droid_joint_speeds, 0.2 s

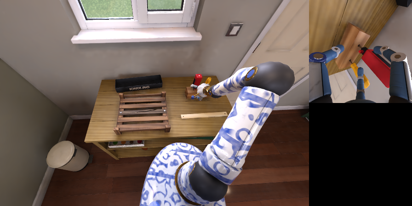R joints 24 42 15 111 -45 -15 19, 652 -55 139, 67 16 -72, 71 15 69, 78, tips 0 -53 147, 39 22 147, -38 22 147. Torso joints 577. Base. Camera 11 163 810, 57 10 -82, 17 -99 0

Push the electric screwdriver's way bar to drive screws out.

[0.16, 0.23, 0.45, -0.48, -0.30, 0.72, 0.20, 0.51, 0.000, 0.028, 0.000, -0.006, -0.002, 0.000, 0.007, -0.001, 0.000, 0.000, 0.000, 0.000, 0.00]
